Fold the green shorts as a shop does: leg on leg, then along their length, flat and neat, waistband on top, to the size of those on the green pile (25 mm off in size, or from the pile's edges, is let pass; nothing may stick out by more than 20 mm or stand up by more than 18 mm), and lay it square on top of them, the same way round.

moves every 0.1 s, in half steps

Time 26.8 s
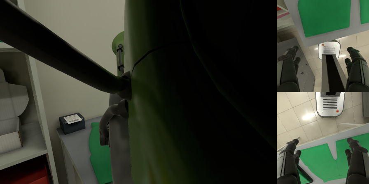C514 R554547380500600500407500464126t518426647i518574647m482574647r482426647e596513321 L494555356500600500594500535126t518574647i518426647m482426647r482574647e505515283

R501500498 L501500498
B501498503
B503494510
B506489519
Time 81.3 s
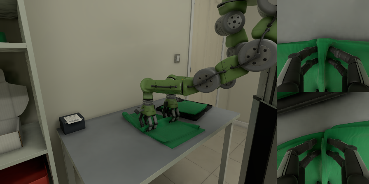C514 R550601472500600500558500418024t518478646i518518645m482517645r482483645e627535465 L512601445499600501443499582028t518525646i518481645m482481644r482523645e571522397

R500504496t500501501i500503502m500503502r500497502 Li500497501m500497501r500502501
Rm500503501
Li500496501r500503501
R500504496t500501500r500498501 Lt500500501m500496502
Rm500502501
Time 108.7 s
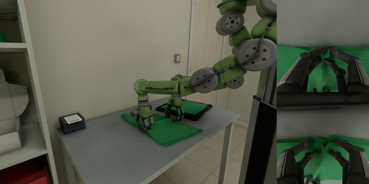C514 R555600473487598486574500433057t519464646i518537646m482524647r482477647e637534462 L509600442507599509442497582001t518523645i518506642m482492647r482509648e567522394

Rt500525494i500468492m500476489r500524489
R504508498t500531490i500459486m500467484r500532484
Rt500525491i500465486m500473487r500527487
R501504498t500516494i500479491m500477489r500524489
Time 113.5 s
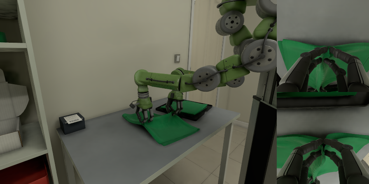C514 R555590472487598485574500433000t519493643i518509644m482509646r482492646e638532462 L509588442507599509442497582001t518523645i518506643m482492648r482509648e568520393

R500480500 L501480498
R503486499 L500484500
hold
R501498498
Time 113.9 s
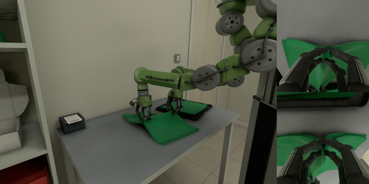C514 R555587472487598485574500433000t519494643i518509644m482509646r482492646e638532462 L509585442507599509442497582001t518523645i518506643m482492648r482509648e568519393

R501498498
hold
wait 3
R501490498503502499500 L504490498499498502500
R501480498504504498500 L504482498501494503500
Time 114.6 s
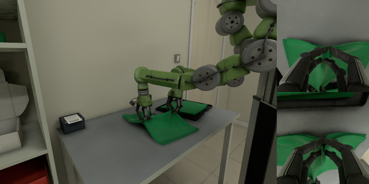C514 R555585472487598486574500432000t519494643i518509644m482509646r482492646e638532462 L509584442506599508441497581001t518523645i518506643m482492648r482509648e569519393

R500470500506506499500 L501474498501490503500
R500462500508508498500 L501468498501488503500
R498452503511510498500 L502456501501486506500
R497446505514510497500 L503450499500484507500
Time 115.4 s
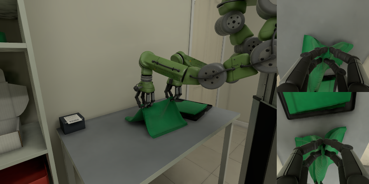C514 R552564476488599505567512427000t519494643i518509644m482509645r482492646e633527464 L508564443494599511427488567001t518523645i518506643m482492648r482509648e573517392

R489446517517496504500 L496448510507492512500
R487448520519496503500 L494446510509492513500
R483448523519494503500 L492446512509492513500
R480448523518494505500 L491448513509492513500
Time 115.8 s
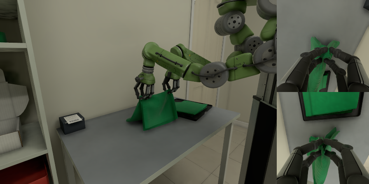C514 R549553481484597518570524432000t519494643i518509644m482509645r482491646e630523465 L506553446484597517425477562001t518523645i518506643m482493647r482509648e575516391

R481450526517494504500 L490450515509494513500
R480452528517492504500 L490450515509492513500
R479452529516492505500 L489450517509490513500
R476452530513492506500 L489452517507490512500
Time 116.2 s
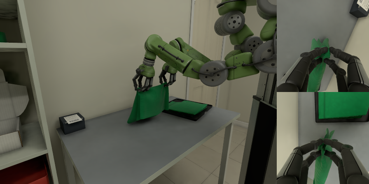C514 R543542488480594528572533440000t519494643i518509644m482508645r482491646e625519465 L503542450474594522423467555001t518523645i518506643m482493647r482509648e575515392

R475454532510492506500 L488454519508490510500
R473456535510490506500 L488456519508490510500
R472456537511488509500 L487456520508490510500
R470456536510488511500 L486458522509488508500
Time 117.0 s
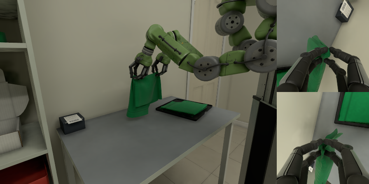C514 R531528502466588532576546454000t519494643i518509644m482508645r482491646e615516468 L497528459462589526421454541001t518523645i518506643m482493647r482509648e571511398

R497490505 L499490502
hold
R503496499502500501500 L502496497
R503498499
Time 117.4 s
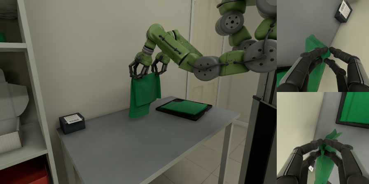C514 R531526503465588533576547455000t519494643i518509644m482508645r482491646e614516468 L497527459461588527421453539001t518523645i518506642m482493647r482509648e571511398

hold
R502498497
hold
hold
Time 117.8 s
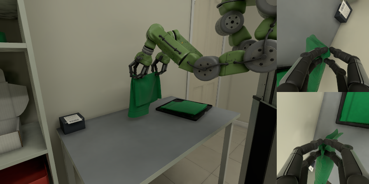C514 R531527503464588533576548455000t519494643i518509644m482508645r482491646e614516468 L497527459461588527421453539001t518523645i518506643m482493647r482509648e571511398

hold
hold
hold
hold
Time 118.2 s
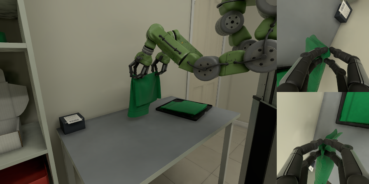C514 R531527503464588533576548455000t519494643i518509644m482508645r482491646e614516468 L497527459461588527421453539001t518523645i518506642m482493647r482509648e571511398

hold
hold
hold
hold
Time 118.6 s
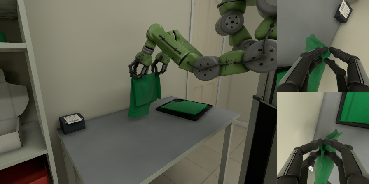C514 R531527503464588533576548455000t519494643i518509644m482508645r482491646e614516468 L497527459461588527421453539001t518523645i518506642m482493647r482509648e571511398

hold
hold
hold
hold
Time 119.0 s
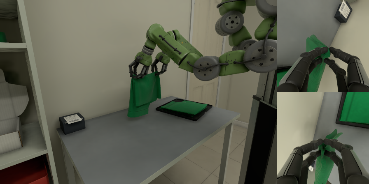C514 R531527503464588533576548455000t519494643i518509644m482508645r482491646e614516468 L497527459461588527421453539001t518523645i518506642m482493647r482509648e571511398

hold
hold
hold
hold
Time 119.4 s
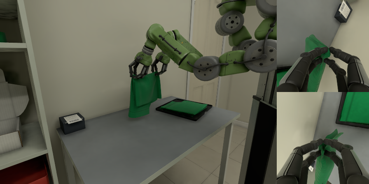C514 R531527503464588533576548455000t519494643i518509644m482508645r482491646e614516468 L497527459461588527421453539001t518523645i518506642m482493647r482509648e571511398

hold
hold
hold
hold
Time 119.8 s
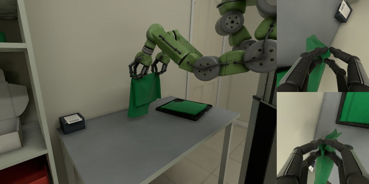C514 R531527503464588533576548455000t519494643i518509644m482508645r482491646e614516468 L497527459461588527421453539001t518523645i518506642m482493647r482509648e571511398

hold
hold
hold
hold
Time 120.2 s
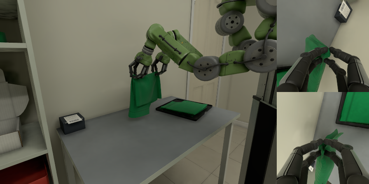C514 R531527503464588533576548455000t519494643i518509644m482508645r482491646e614516468 L497527459461588527421453539001t518523645i518506642m482493647r482509648e571511398

hold
hold
hold
hold
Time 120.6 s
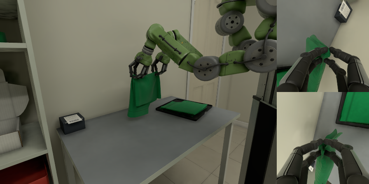C514 R531527503464588533576548455000t519494643i518509644m482508645r482491646e614516468 L497527459461588527421453539001t518523645i518506642m482493647r482509648e571511398

hold
hold
hold
hold
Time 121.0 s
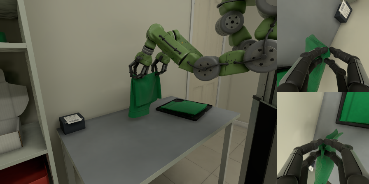C514 R531527503464588533576548455000t519494643i518509644m482508645r482491646e614516468 L497527459461588527421453539001t518523645i518506642m482493647r482509648e571511398

hold
hold
hold
hold
hold
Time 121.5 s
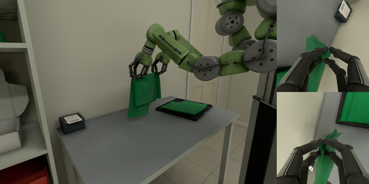C514 R531527503464588533576548455000t519494643i518509644m482508645r482491646e614516468 L497527459461588527421453539001t518523645i518506642m482493647r482509648e571511398

B499500499
B496499492
B490497479
B482495465
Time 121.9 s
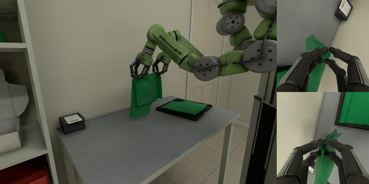C514 R534527506466588534574547453000t519494643i518509644m482508645r482491646e618516469 L499527463462588528422453541001t518523645i518506642m482493647r482509648e573511400

B476493453
Lt500479491 B471492443
B466491436
B463490430
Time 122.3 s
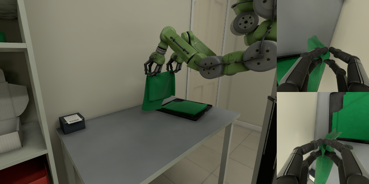C514 R565527522472588539565548441000t519494643i518509644m482508645r482491646e641516471 L523526485467588534430453554001t518523645i518506642m482493647r482509648e585511411

B463490427
B463491427
B464492431
B467492436
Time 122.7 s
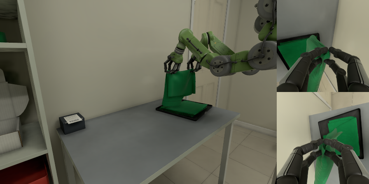C514 R603527534480588544553547429000t519494643i518509644m482508645r482491646e670516468 L555527506474588539442453566001t518523645i518506642m482493647r482509648e602511422

B472492444
B478493455
B483495467
B490497480
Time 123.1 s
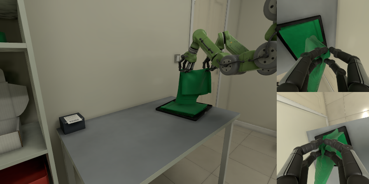C514 R637526537487587547540548422000t519494643i518509644m482508645r482491646e688516463 L585526518480588543454453575000t518523645i518506642m482493648r482509648e615511427

hold
hold
hold
hold
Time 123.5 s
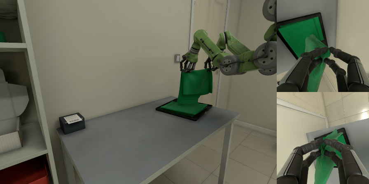C514 R638527538488588547539547421000t519494643i518509644m482508645r482491646e689516463 L586527519481588544455453576000t518523645i518506642m482493648r482509648e616511428

hold
hold
hold
hold
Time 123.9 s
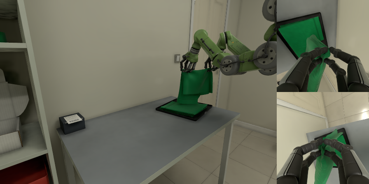C514 R639526537488587547539548421000t519494643i518509644m482508645r482491646e690516463 L587526519481588544455453576000t518523645i518506642m482493647r482509648e616511428

hold
hold
hold
hold
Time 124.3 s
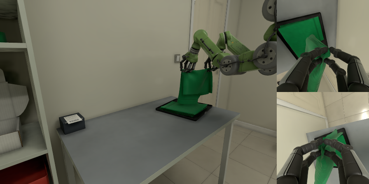C514 R638527538488588547539547421000t519494643i518509644m482508645r482491646e690516463 L586527519481588544455453576000t518523645i518506642m482493647r482509648e616511428

hold
hold
L502498497
hold
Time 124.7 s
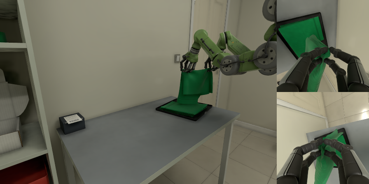C514 R639526537488588547539548421000t519494643i518509644m482508645r482491646e690516463 L586527519481588544455453576000t518523645i518506642m482493647r482509648e616511428

hold
hold
hold
hold
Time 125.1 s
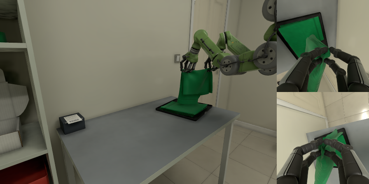C514 R638527538488588547539548421000t519494643i518509644m482508645r482491646e690516463 L586527519481588544455453576000t518523645i518506642m482493647r482509648e616511428

hold
hold
hold
hold
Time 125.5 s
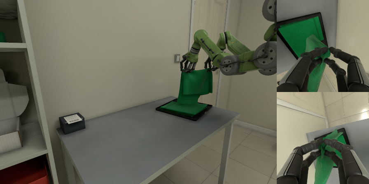C514 R639527537488588547539548421000t519494643i518509644m482508645r482491646e690516463 L586527519481588544455453576000t518523645i518506642m482493647r482509648e616511428

hold
hold
hold
hold
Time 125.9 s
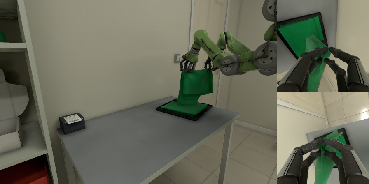C514 R638527538488588547539548421000t519494643i518509644m482508645r482491646e690516463 L586527519481588544455453576000t518523645i518506642m482493647r482509648e616511428

hold
hold
hold
hold
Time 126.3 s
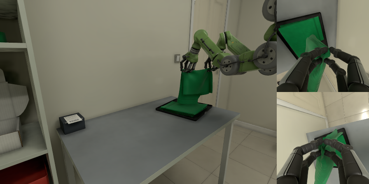C514 R639527538488588547539548421000t519494643i518509644m482508645r482491646e690516463 L586527519481588544455453576000t518523645i518506642m482493647r482509648e616511428

hold
hold
hold
hold
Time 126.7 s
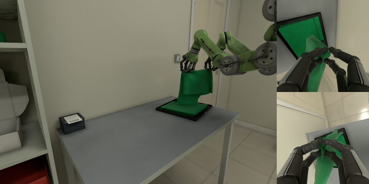C514 R639527538488588547539548421000t519494643i518509644m482508645r482491646e690516463 L586527519481588544455453576000t518523645i518506642m482493647r482509648e616511428

hold
hold
hold
hold
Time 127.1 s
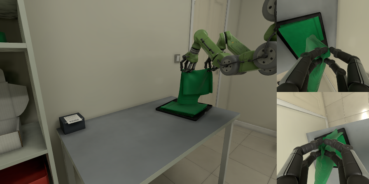C514 R638527538488588547539548421000t519494643i518509644m482508645r482491646e690516463 L586527519481588544455453576000t518523645i518506642m482493647r482509648e616511428

hold
hold
R496498500 L496498500
R490498505500498500500 L489498502500498500500
R482498513500496500500 L483498504500496500500
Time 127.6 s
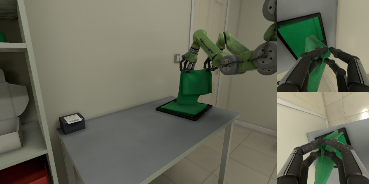C514 R637527539487588547540547422000t519494643i518509644m482508645r482491646e689516464 L585527520481588543454453575000t518523645i518506642m482493647r482509648e616510428

R475500520500494500500 L478500505500494500500
R468500525500492500500 L474500507500490500500
R463498528502488501500 L469500508500488500500
R455498533502486501500 L464498512502488501500
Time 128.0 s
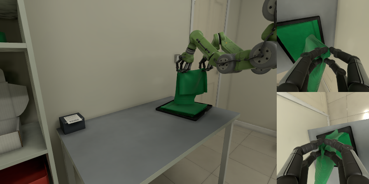C514 R629527545484588545546547425000t519494643i518509644m482508645r482491646e684516469 L578527522478588542448454572000t518523645i518506643m482493647r482509648e613509431

R447498538502486501500 L459498512502486501500
R445498538502486501500 L456498513500484500500
R444498540502486501500 L455498514502486501500
R442498539502484501500 L458500514502486501500
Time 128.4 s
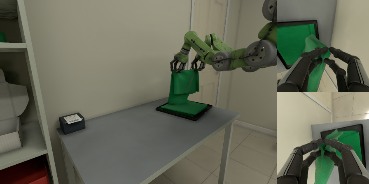C514 R616527554480588543553547430000t519494643i518509644m482508645r482491646e675513478 L569528526474588539441453566000t518523645i518506642m482493647r482509648e610506436

R443498537502484501500 L458500514499484502500
R441498536502484501500 L456498513501484503500
R440498538502486501500 L456498513502486501500
R440498538502486501500 L458498514502486501500
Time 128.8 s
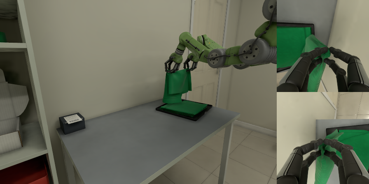C514 R603528563475588541561547436000t519494643i518509644m482508645r482491646e667509487 L559528530469588536434453559000t518523645i518506642m482493647r482509648e606502440

R440498535502484501500 L456498513502486501500
R438498534502484501500 L456498513500484500500
R438498534502486501500 L458498514500484500500
R445498531501486503500 L462498511502488501500
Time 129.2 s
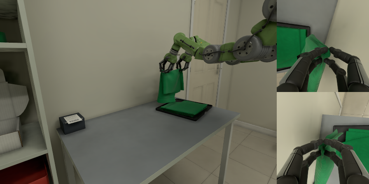C514 R589528572471588537568547443000t519494643i518509644m482508645r482491646e658503495 L549528534466588532427454551000t518523645i518506642m482493648r482509648e601497446

R452498526501488503500 L467498507502490501500
R461496520502490501500 L473496504501490503500
R467496515502492501500 L479498503501492503500
R476496508502494501500 L485498502500494500500
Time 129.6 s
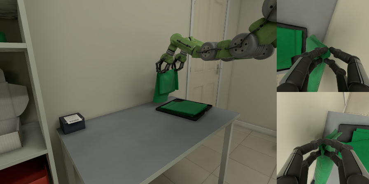C514 R581528576468588535572547448000t519494643i518509644m482508645r482491646e653497501 L543529536463588530425453546000t518523645i518506642m482493648r482509648e598493448

R484496506502496501500 L490496501500496500500
R492496502 L494496498
hold
hold
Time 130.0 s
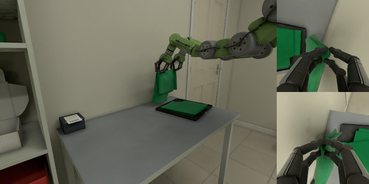C514 R579529577467588535572547449000t519494643i518509644m482508645r482491646e651496502 L542529536463588529424453545000t518523645i518506642m482493648r482509648e597492450

hold
hold
hold
L502496494
